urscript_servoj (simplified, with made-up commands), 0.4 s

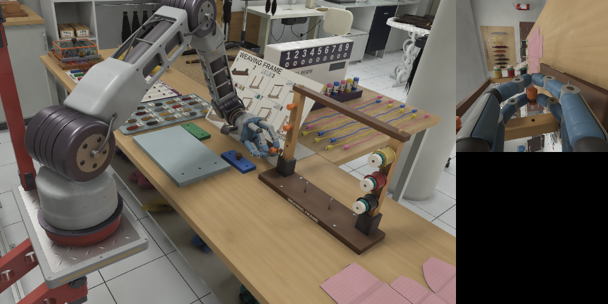R joints -22 56 96 -63 94 -26, 793 -28 123, -7 -98 -16, 0 16 -99, 0, tips 19 -6 146, 18 7 146, -18 14 146, -18 -13 146. Torso joints 440. Base. Camera 119 -678 648, 54 67 -51, 81 -59 8
servoj([-0.3830, 0.9710, 1.6783, -1.0926, 1.6340, -0.4547])
rq_move(255)
set_thumb([0.019, -0.006, 0.146])
set_index([0.018, 0.007, 0.146])
set_middle([-0.018, 0.014, 0.146])
set_ring([-0.018, -0.013, 0.146])
set_torso([0.440])
set_base([0.000, 0.000, 0.0000])

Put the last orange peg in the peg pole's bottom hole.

servoj([-0.3792, 0.9765, 1.6675, -1.1481, 1.6110, -0.4669])
set_thumb([0.019, -0.005, 0.146])
set_index([0.018, 0.004, 0.145])
set_middle([-0.018, 0.010, 0.145])
set_ring([-0.018, -0.009, 0.145])
set_base([0.000, 0.000, 0.0004])
